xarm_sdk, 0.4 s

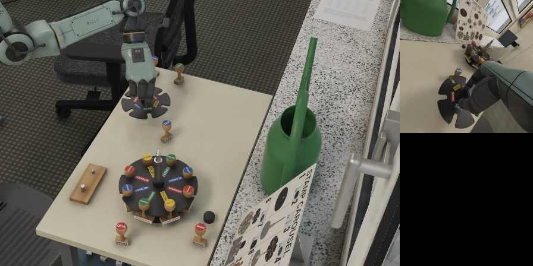R 416 332 827, 0 1 -100, 64 -77 0, 12, tips 19 34 149, 21 76 150, 9 53 79, -13 49 71. Camera 1156 -827 2032, -31 64 -70, 88 47 4
arm.set_servo_cartesian([416.0, 332.4, 826.6, -179.9, -0.4, 39.7])
arm.set_gripper_position(86)
arm.move_thumb(19.4, 33.7, 148.5)
arm.move_index(20.7, 76.2, 150.0)
arm.move_middle(8.5, 52.7, 78.7)
arm.move_ring(-13.4, 49.4, 70.8)

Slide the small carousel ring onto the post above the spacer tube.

arm.set_servo_cartesian([467.9, 346.9, 906.0, -179.8, -0.3, 39.2])
arm.set_gripper_position(0)
arm.move_thumb(20.4, 43.1, 146.5)
arm.move_index(21.8, 68.0, 147.5)
arm.move_middle(8.5, 53.7, 75.7)
arm.move_ring(-13.4, 50.4, 67.7)
